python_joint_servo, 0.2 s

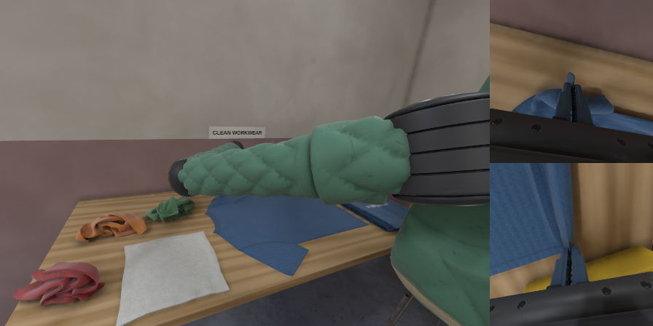R joints 71 44 -84 82 69 -70 -50, 932 -316 52, 23 0 -97, 97 0 23, 4. L joints 68 31 -74 74 53 -70 44, 1025 187 95, 43 0 -90, -1 -100 0, 4. Torso joints 733. Base. Camera -65 594 531, 87 -41 -28, -40 -91 7
right.servo_j([1.245, 0.767, -1.472, 1.429, 1.200, -1.227, -0.865])
right.gripper.move(0.004)
left.servo_j([1.191, 0.534, -1.288, 1.291, 0.925, -1.219, 0.765])
left.gripper.move(0.004)
torso.move(0.733)
base.move(0.000, 0.000, 0.000)

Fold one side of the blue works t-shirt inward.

right.servo_j([1.240, 0.785, -1.472, 1.464, 1.169, -1.202, -0.839])
right.gripper.move(0.000)
left.servo_j([1.190, 0.570, -1.296, 1.373, 0.927, -1.252, 0.815])
left.gripper.move(0.006)
torso.move(0.732)
